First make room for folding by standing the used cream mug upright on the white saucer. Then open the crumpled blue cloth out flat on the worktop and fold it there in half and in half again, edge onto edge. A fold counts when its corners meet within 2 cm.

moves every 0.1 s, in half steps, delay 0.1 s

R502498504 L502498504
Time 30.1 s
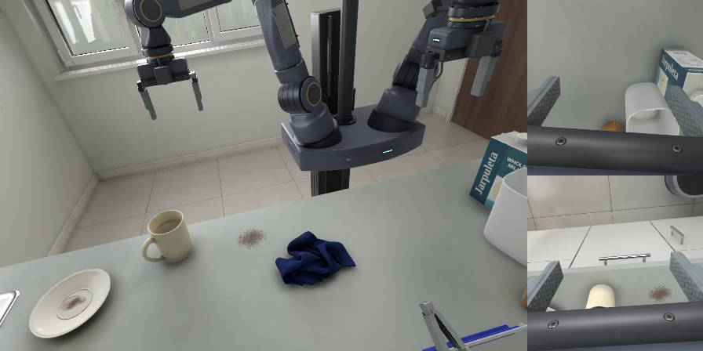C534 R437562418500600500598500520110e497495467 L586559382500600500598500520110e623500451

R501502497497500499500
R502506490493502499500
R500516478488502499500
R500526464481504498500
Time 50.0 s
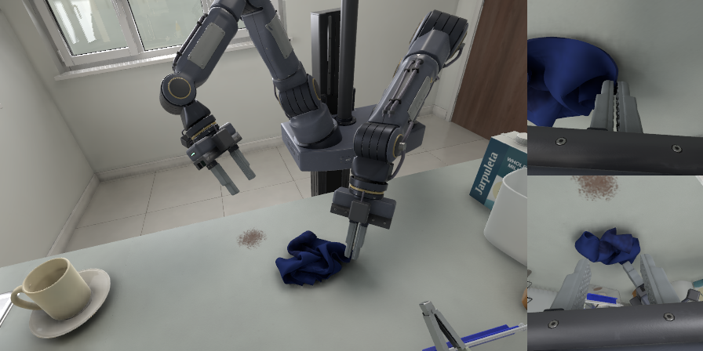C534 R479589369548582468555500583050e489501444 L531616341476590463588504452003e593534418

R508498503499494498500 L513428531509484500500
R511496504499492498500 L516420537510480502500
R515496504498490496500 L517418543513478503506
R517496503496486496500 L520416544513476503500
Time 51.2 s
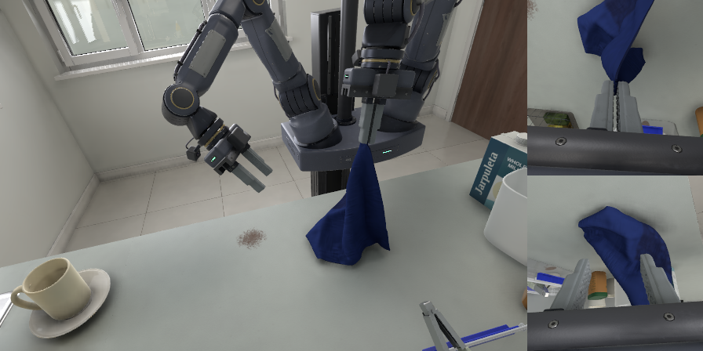C534 R494588370566573484524499597050e488504437 L543565369484596475598519507003e604505443

R560496504497474490500 L521426547506472508500
R560496504499476489500 L520432544504474507500
R558496505499476489497e509508473 L518438540504476507500
R551496504498478492500 L514446538503480505500
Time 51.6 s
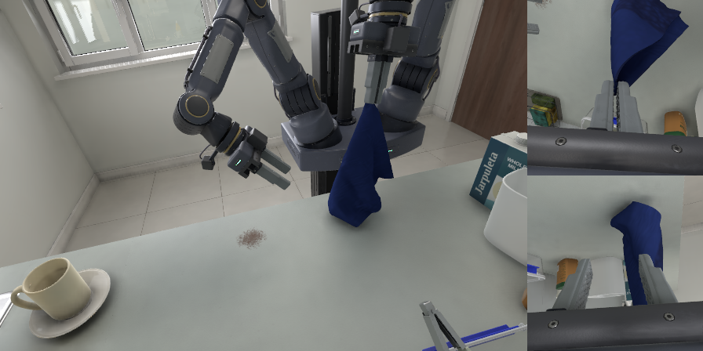C534 R506587370574567497505499600044e488505433 L547550378483595475593524527003e608500452

R541496502499484494500 L512456530501484506500
R530498503499488494500 L509468522500488504500
R521498503500492496500 L507478514501492502500
R514498502499494498500 L504486509501496502500
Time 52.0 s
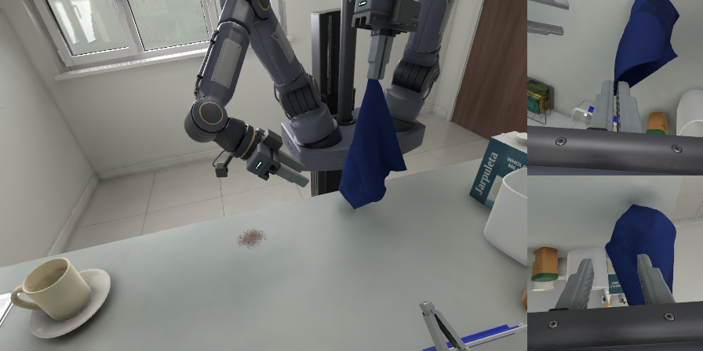C534 R513587370577564504495500600044e489506430 L549543383483595474590526535003e610498457

R508498503500498500497 L503494505
hold
hold
R499498503
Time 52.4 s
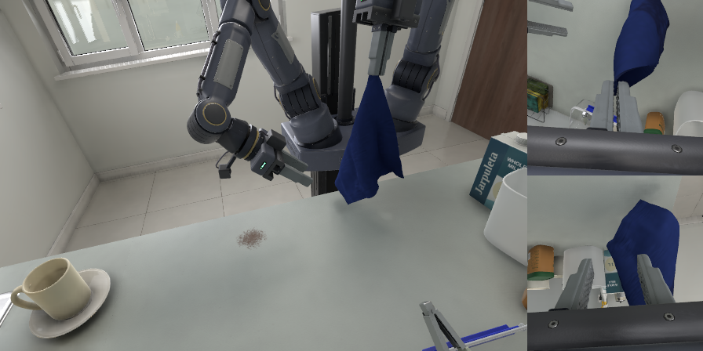C534 R514587370577564505494500600041e489506430 L549542383482595474589527536003e611497457

hold
R501498502
hold
hold
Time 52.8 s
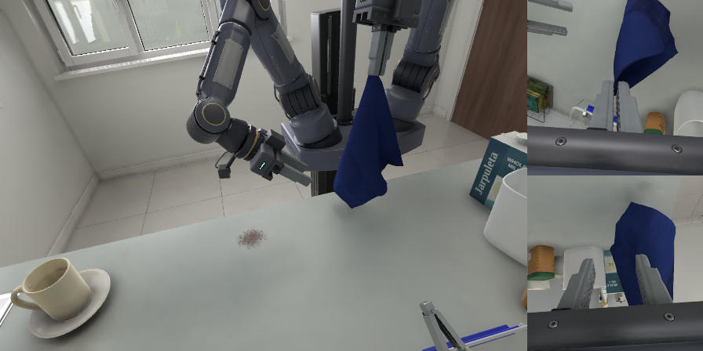C534 R513587370577564505494500600041e489507430 L549542383482595474589527536003e611497457

hold
hold
hold
hold
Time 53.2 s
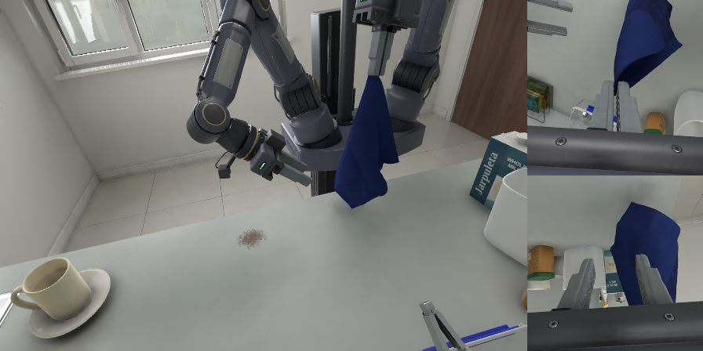C534 R513587370577564505494500600041e489507430 L549542383482595474589527536003e611497457

hold
hold
hold
hold
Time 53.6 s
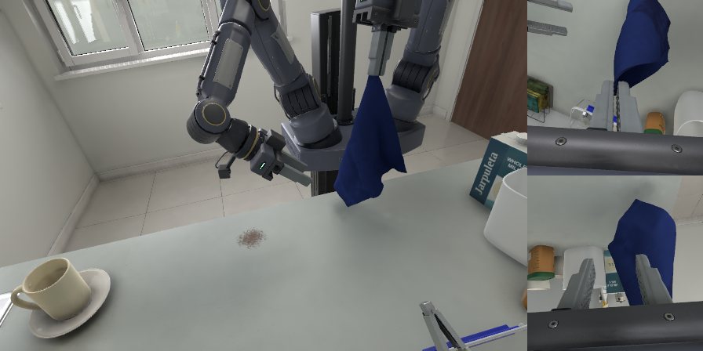C534 R513587370577564505494500600041e489507430 L549542383482595474589527536003e611497457

hold
hold
hold
hold
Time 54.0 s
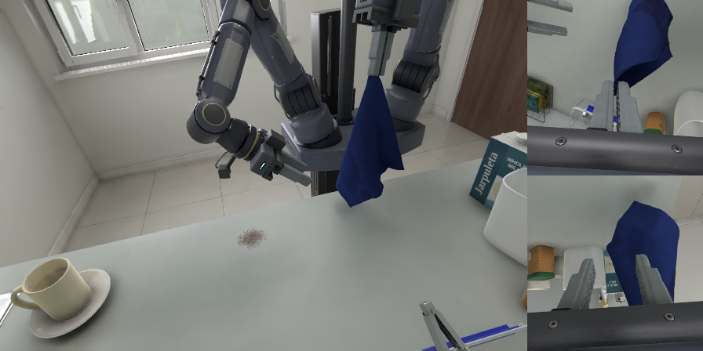C534 R513587370577564505494500600041e489507430 L549542383482595474589527536003e611497457

hold
hold
hold
hold
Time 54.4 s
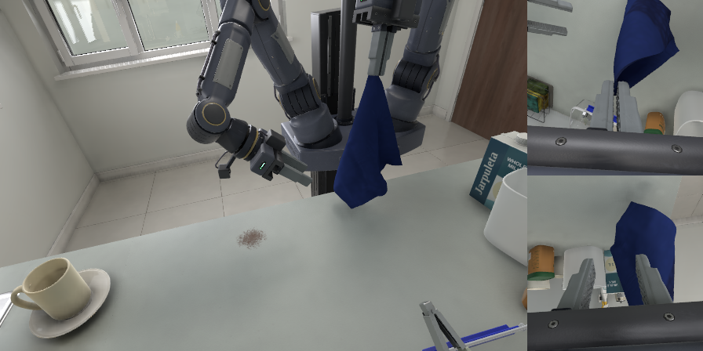C534 R513587370577564505494500600041e489507430 L549542383482595474589527536003e611497457

hold
hold
hold
hold
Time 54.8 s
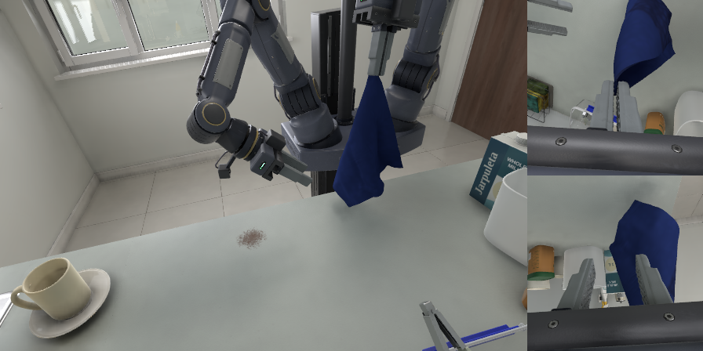C534 R513587370577564505494500600041e489507430 L549542383482595474589527536003e611497457

hold
hold
hold
hold
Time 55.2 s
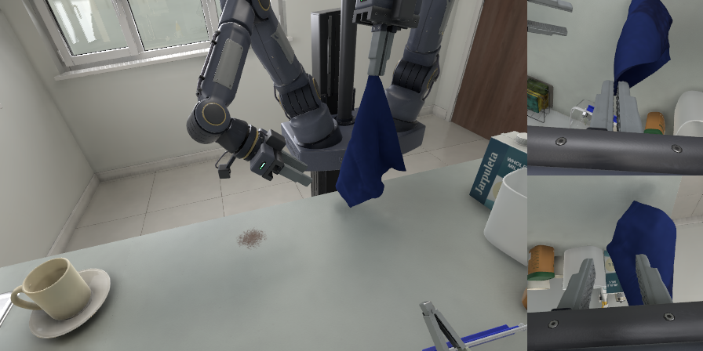C534 R513587370577564505494500600041e489507430 L549542383482595474589527536003e611497457

hold
hold
hold
hold
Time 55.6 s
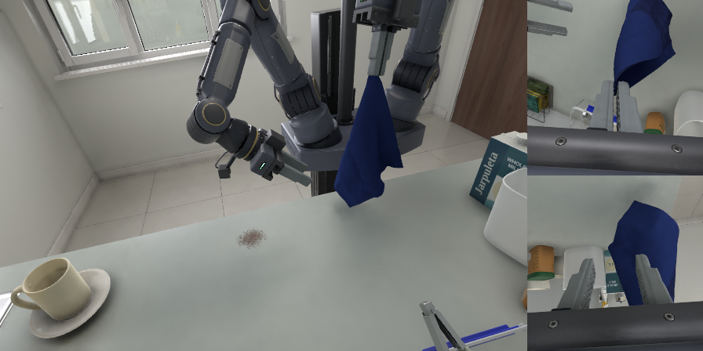C534 R513587370577564505494500600041e489507430 L549542383482595474589527536003e611497457

hold
hold
hold
hold
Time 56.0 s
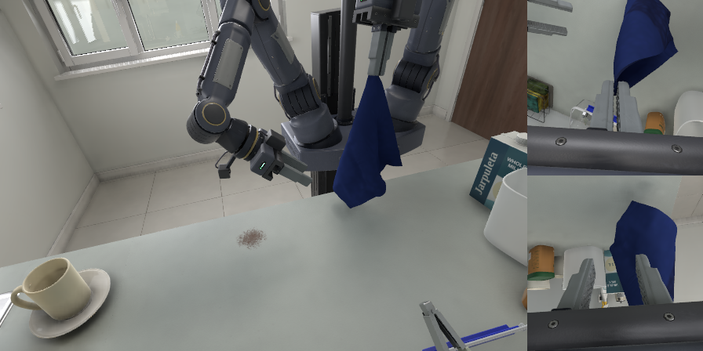C534 R513587370577564505494500600041e489507430 L549542383482595474589527536003e611497457

hold
hold
hold
hold
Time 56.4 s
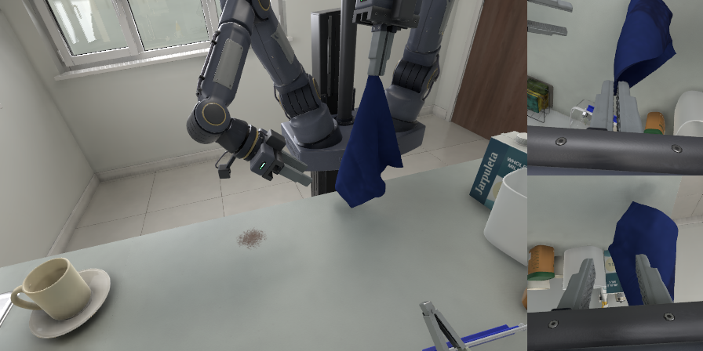C534 R513587370577564505494500600041e489507430 L549542383482595474589527536003e611497457

hold
hold
hold
hold
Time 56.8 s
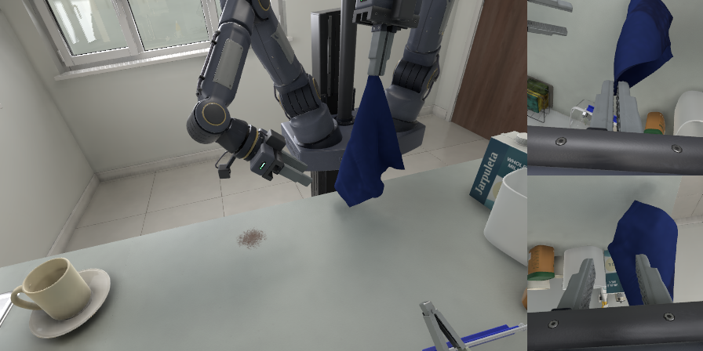C534 R513587370577564505494500600041e489507430 L549542383482595474589527536003e611497457

hold
L502498504499502498500
R501498502 L504498503499506498500
R500498500500498500500 L504498503498512496500
L504498504498518496500
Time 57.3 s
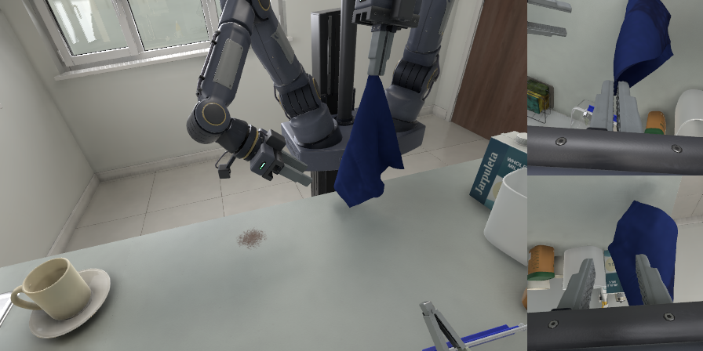C534 R513587370577564505494500600041e489507429 L549542383482595475591526533003e611497457

R502498499499496498500 L504500504497524495500
R501498497 L506498504496528493500
R498498496500496500500 L506498504496534491500
R498498496500496500500 L509498504495540489500
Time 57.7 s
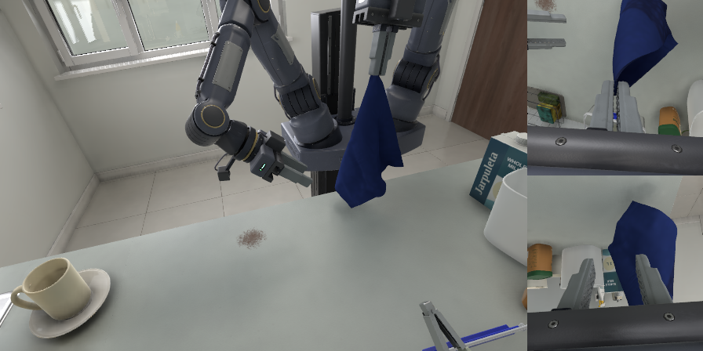C534 R513587369577564507491500600041e489508428 L550542383482595476596522515003e612498456

R500500496500494500500 L509500504495546489500
R500500496500494500500 L509500504495550489500
R499498494500494500500 L509498504494552487500
R497498495499494498500 L509498504494552487500
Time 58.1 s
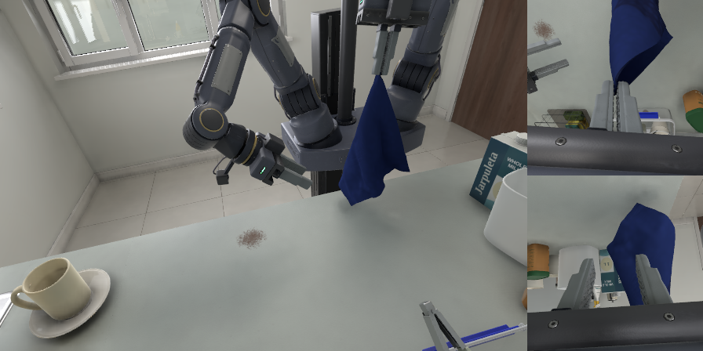C534 R513587367577564510487500599041e489509425 L551543384482596478597514480003e614498454

R500498496499494498500 L509498504494552487500
R499498494500494500500 L509500504494552487500
R500498496500494500500 L510500506492552488500
R500498496499494498500 L510500506492552488500
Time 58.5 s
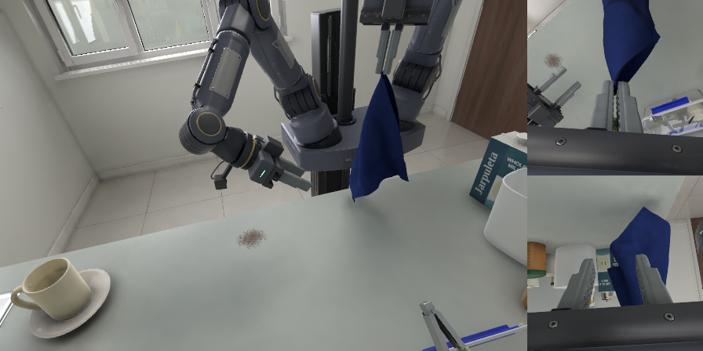C534 R512587366576563514483500598041e489511422 L553542384483597481583504444003e616499452

R499498494499494498500 L509498504494552487500
R499498494500494500500 L509498504493552486500
R497500495500494500500 L508500503493552486500
R498498496500494500500 L509498504494552487500
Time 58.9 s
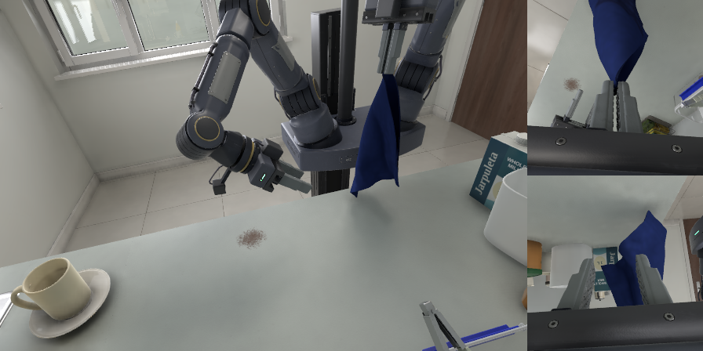C534 R511587364576562517478500598041e489514419 L554543385485597482555493417003e617500451

R500498496500494500500 L509498504494550487500
R499500494500494500500 L511498504494550487500
R499500494499494498500 L511500504494548487500
R498498496499496498500 L509498504495544489500
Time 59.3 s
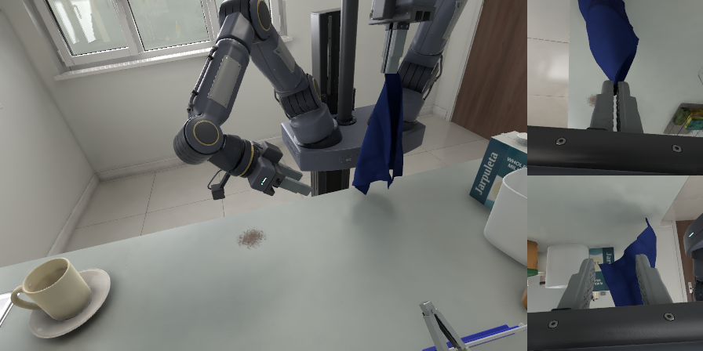C534 R511587362576562520474500597041e489516416 L556543385487598483520486403003e618500449

R499498498500496500500 L507498505496538491500
R499498498500496500500 L506498504496532493500
R501498497 L506500504497526495500
R501498497500498500500 L505498502497522495500
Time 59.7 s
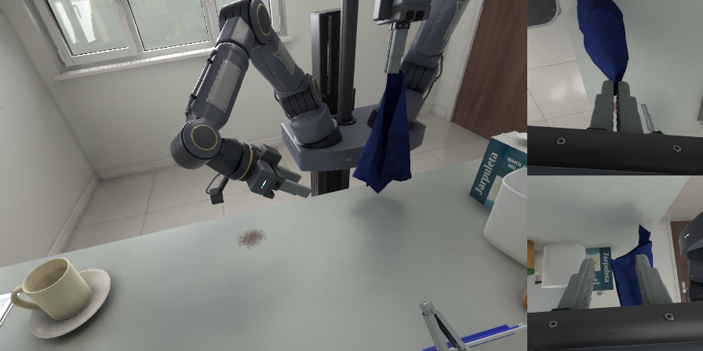C534 R510587361575562523471500596041e488517415 L557543385489598483493482402003e619501449

L504498503496514497500
L502498504497508499500
L503498505499504498500
hold
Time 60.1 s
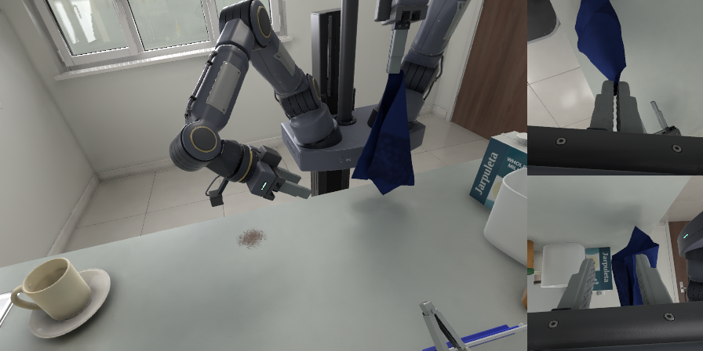C534 R510587361575562523470500595041e489518414 L557543385489598483483481403003e619501449

hold
hold
hold
hold
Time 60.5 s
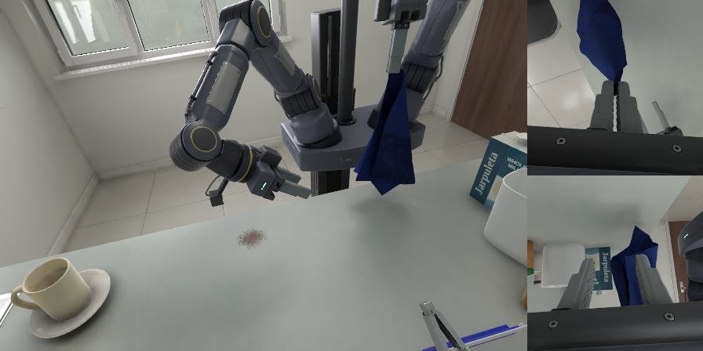C534 R510587361575562523470500595041e489518414 L557543385490598483483481403003e619501449

hold
hold
hold
hold
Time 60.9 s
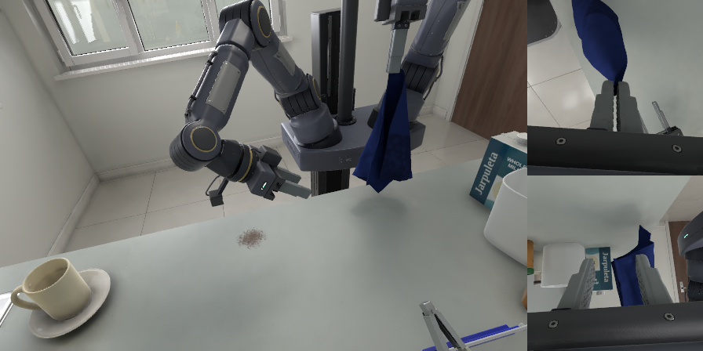C534 R510587361575562523470500595041e489518414 L557543385490598483483481403003e619501449

hold
hold
hold
hold
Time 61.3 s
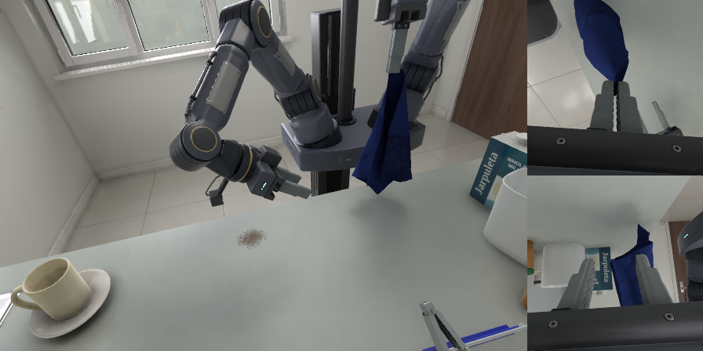C534 R510587361575562523470500595041e489518414 L557543385490598483483481403003e619501449

hold
hold
hold
hold
